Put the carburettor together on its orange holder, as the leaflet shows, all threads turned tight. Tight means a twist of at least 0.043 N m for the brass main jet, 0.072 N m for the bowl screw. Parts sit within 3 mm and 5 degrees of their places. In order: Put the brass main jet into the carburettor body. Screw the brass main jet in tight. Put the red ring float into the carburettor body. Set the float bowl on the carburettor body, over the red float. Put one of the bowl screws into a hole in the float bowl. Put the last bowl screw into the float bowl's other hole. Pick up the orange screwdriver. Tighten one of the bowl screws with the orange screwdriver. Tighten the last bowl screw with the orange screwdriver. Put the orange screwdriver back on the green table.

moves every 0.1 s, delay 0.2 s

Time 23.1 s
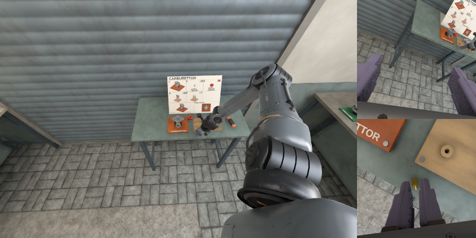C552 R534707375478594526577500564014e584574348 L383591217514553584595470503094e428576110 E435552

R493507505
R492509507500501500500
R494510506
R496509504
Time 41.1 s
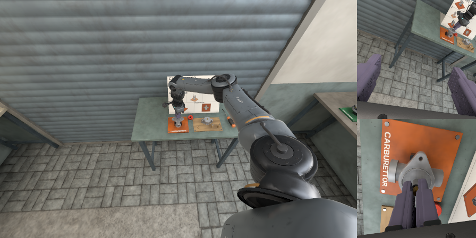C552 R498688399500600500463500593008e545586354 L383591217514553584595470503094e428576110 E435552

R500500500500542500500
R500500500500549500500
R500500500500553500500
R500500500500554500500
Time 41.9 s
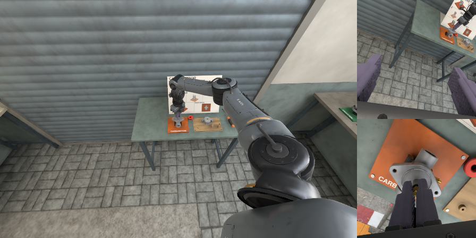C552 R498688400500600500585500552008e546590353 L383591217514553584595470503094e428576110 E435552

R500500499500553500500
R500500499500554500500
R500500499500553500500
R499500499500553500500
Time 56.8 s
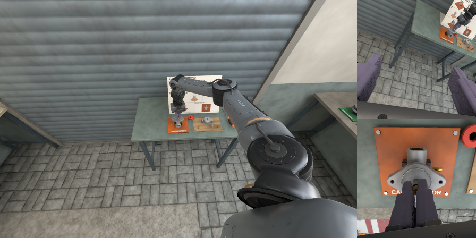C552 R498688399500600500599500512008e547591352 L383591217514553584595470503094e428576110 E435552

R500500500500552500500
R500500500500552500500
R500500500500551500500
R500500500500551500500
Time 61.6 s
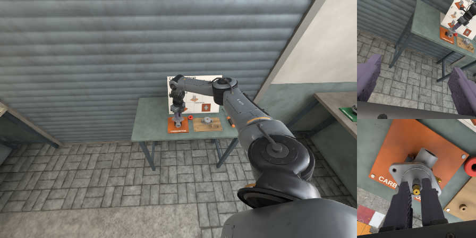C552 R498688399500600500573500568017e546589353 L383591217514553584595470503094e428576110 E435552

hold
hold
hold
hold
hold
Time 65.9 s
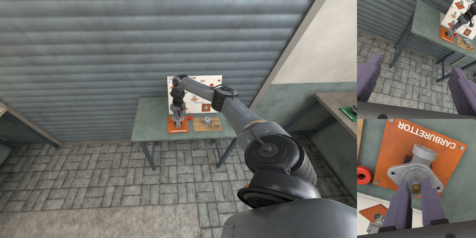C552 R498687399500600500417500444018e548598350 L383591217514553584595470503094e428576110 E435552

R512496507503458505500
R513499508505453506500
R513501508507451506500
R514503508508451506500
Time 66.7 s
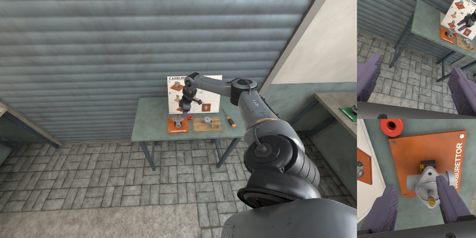C552 R508685405483598505519508402054e566590351 L383591217514553584595470503094e428576110 E435552

R512507508515452504500
R513507508516453504500
R513507508517453504500
R512508507518453503500
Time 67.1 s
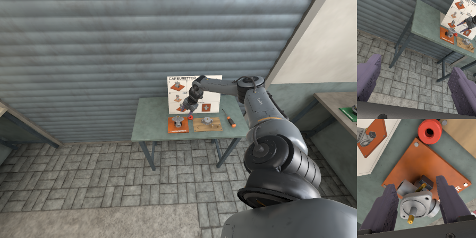C552 R514689409471596508583529452054e573585350 L383591217514553584595470503094e428576110 E435552

R511509507519454503500
R510510507521455503500
R510511507522455502500
R510512506523456502500
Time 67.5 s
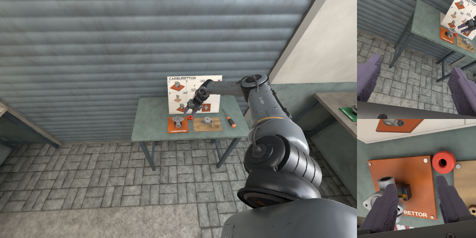C552 R519693412461591510590536525054e576585350 L383591217514553584595470503094e428576110 E435552

R509512506524457502500
R509511505523461501500
R506509504520468501500
R504506503514479501500
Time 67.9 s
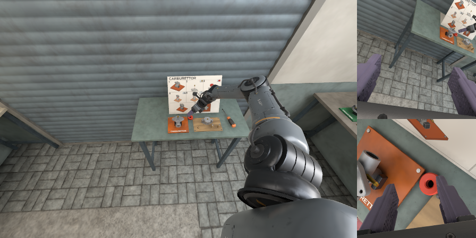C552 R524698414452587512551517584054e576588349 L383591217514553584595470503094e428576110 E435552

R502503501507490500500
R501501501502496500500
hold
hold
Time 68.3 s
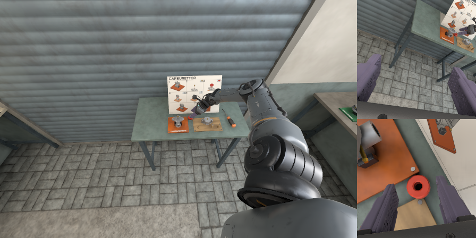C552 R525700415448584513526501597054e576590349 L383591217514553584595470503094e428576110 E435552

R498503500
R497507501
R494513501501500500500
R493517501
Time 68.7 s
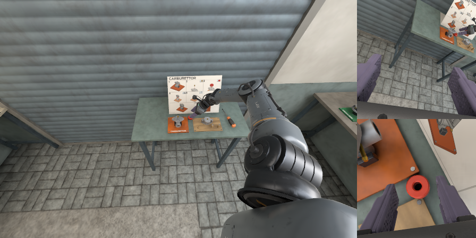C552 R525701416447584512525502597054e575591349 L383591217514553584595470503094e428576110 E435552

R493518501
R494515501
R496509501
R498505501
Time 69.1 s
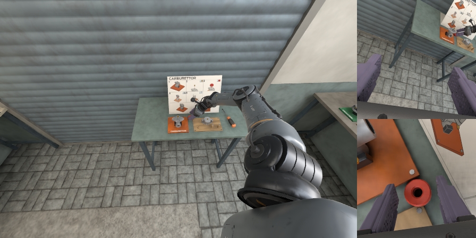C552 R522708416447584513525501597054e570599347 L383591217514553584595470503094e428576110 E435552

hold
R500501500
R500500500500501500484
hold
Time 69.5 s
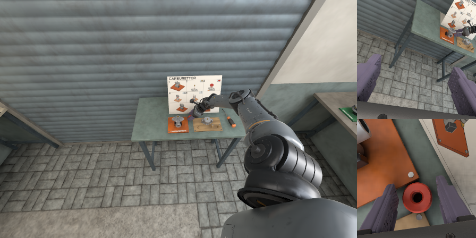C552 R521710416447584513525501597054e568601347 L383591217514553584595470503094e428576110 E435552

hold
hold
hold
R500500500500500500497
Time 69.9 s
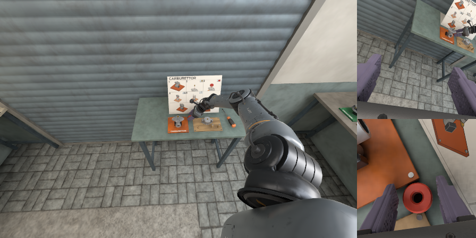C552 R521710416448584514526501597050e569600347 L383591217514553584595470503094e428576110 E435552

hold
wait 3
R500496500
R499489499500501500500
R497478499501507499500
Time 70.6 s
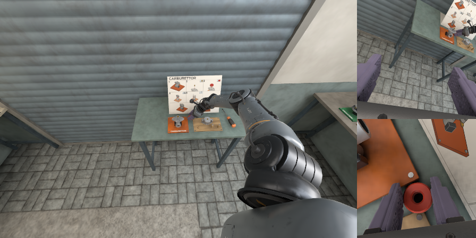C552 R521709416448584513526501597040e569600347 L383591217514553584595470503094e428576110 E435552

R493469497501514499500
R488463494502521500500
R483461490503526501500
R477462485503528503500
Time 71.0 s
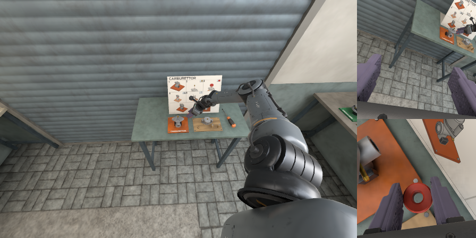C552 R519699415451584523540499591040e576590349 L383591217514553584595470503094e428576110 E435552

R473467483504529504500
R470475481504529505500
R469483480505528506500
R473493483505523505500
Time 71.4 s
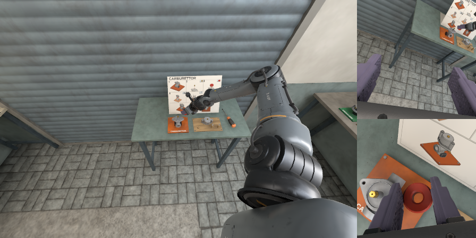C552 R508683409463580546575497566040e582575349 L383591217514553584595470503094e428576110 E435552

R479500487504517504500
R488502492503510503500
R495501497502505501500
hold
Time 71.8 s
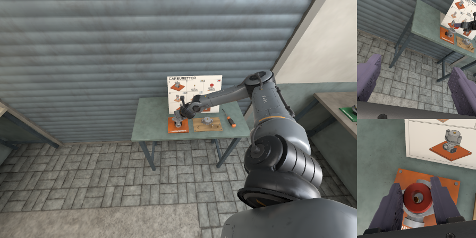C552 R498681402474575561592500539040e578581350 L383591217514553584595470503094e428576110 E435552

R500500500500500500500
hold
hold
hold
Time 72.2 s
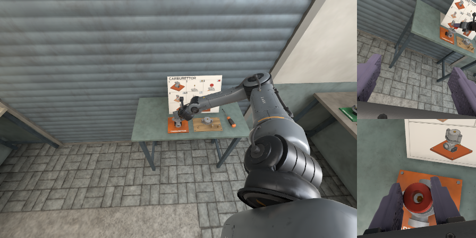C552 R497681402475574563593500537040e577583350 L383591217514553584595470503094e428576110 E435552

R500502501
R500503501e497499501
R500506500
R500507501
R501510500
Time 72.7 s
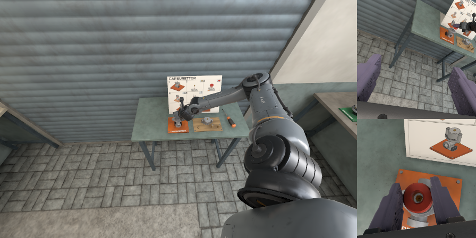C552 R497682402475574563593500537040e576583350 L383591217514553584595470503094e428576110 E435552

R500510499
R499511499
R500512500
R500510500
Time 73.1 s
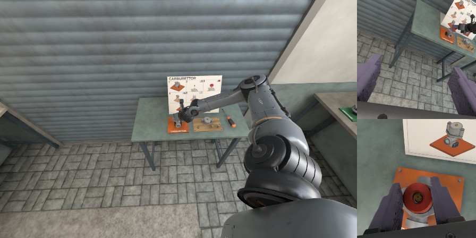C552 R497687402475574563593500537040e575586350 L383591217514553584595470503094e428576110 E435552

R500506500
hold
R500501500
hold
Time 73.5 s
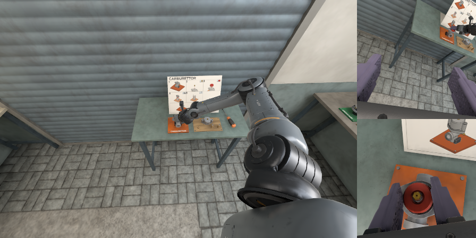C552 R497690402475574563593500537040e574588350 L383591217514553584595470503094e428576110 E435552

hold
R500501500500500500513
hold
hold
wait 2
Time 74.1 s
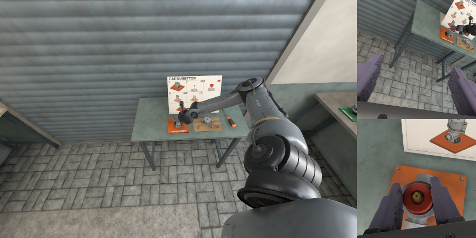C552 R497690402475574563593500537039e574588350 L383591217514553584595470503094e428576110 E435552

R500499500
R500497500
R501493500
R506489500500498500520
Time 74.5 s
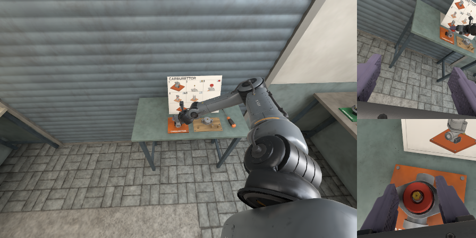C552 R497690402475574563593500537053e574588350 L383591217514553584595470503094e428576110 E435552

R514486501499496500500
R525488502498492499500
R536493502498489499500
R544499502499487499500
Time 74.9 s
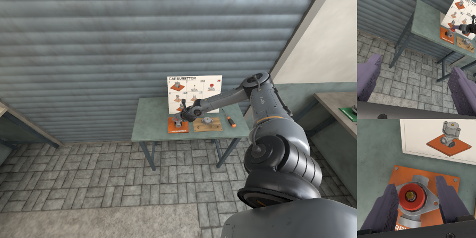C552 R503685402471575560590500543055e579579349 L383591217514553584595470503094e428576110 E435552

R546503501499485499500
R546505502499485499500
R546507502499485500500
R546509502499485500500
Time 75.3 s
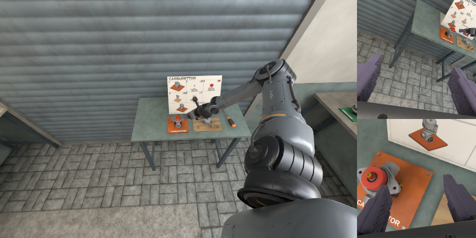C552 R520685403462576553581499559073e585569348 L383591217514553584595470503094e428576110 E435552

R546510501500486500500
R544513501500486501500
R543517501500486501500
R538517501501487501500
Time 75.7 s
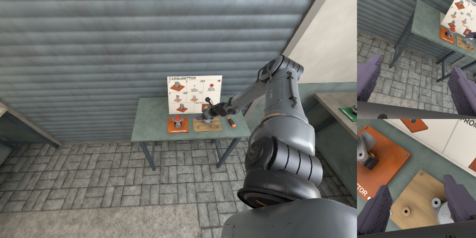C552 R543690403450576541563500577073e587567347 L383591217514553584595470503094e428576110 E435552

R530515501501489501500
R520511501500493500500
R510506501500497500500
R504502501
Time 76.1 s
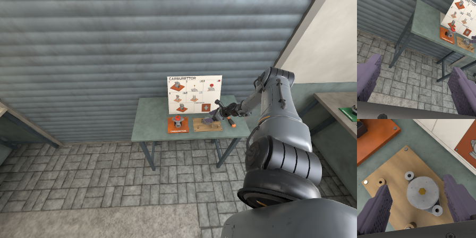C552 R556696403443576533550500586073e586575347 L383591217514553584595470503094e428576110 E435552

hold
hold
hold
R498503501
R496507502
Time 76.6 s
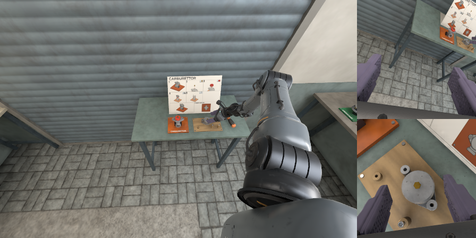C552 R558697403443576532549500587073e586578347 L383591217514553584595470503094e428576110 E435552

R494512502
R493516504
R493516504
R494513503
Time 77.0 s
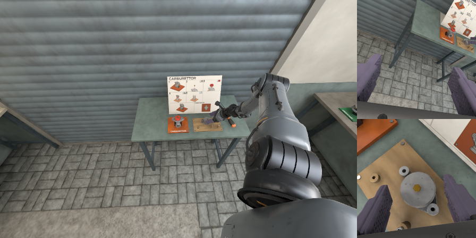C552 R555702405443576532549500587073e586583346 L383591217514553584595470503094e428576110 E435552

R496509502
R498505501
R499502501
hold
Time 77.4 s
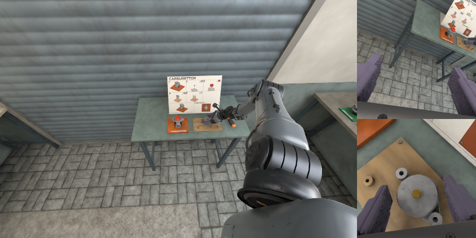C552 R554706406443576532549500587073e585588346 L383591217514553584595470503094e428576110 E435552

hold
R500500500500500500479
hold
hold
hold
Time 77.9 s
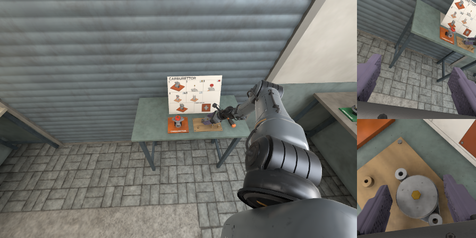C552 R553706406443576532549500587066e585588346 L383591217514553584595470503094e428576110 E435552

hold
hold
R500500500500500500495
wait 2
R500495500
R499489499
R494480500
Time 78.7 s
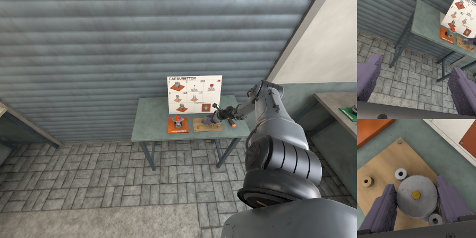C552 R553706406443576532549500587055e585587346 L383591217514553584595470503094e428576110 E435552

R487472500500499500500
R478467499
R472466497500499500500
R465468496
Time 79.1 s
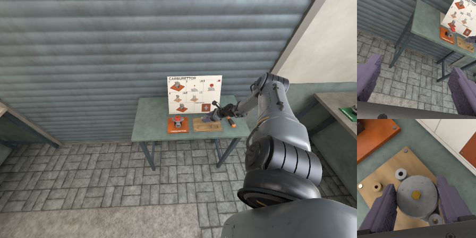C552 R549696405443576532549500587055e586575347 L383591217514553584595470503094e428576110 E435552

R461472496500499500500
R457478495500498500500
R454482495e502495499
R452485495
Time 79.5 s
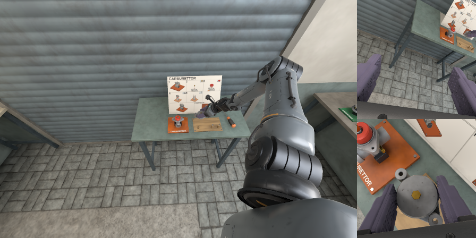C552 R533683404443576532548500588055e586564347 L383591217514553584595470503094e428576110 E435552

R452487495500499500500
R453492495499498500500
R453498495
R460502496
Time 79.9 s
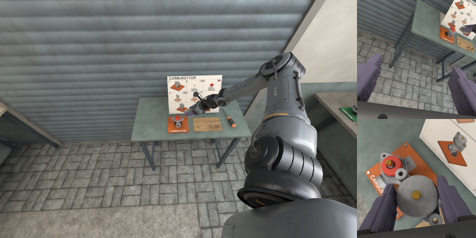C552 R513676402442576530546500589055e586565347 L383590217514553584595470503094e428576110 E435552

R470504497
R483503499
R493502500
hold
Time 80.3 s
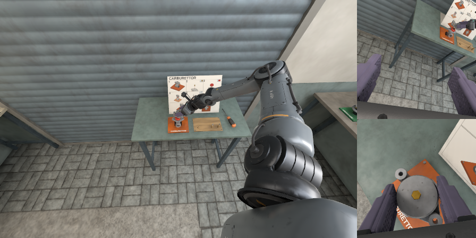C552 R497678400442576529545501589055e582573349 L383590217514553584595470503094e428576110 E435552

hold
hold
R500501500
R500503500
R500507499
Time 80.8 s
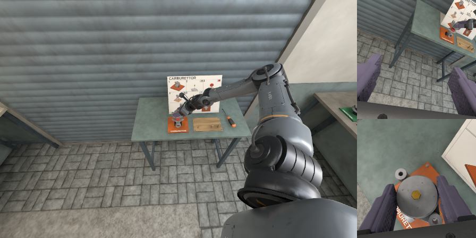C552 R496678401442576529545500589055e582573349 L383590217514553584595470503094e428576110 E435552

R501510499
R501513500
R500514501
R500511500
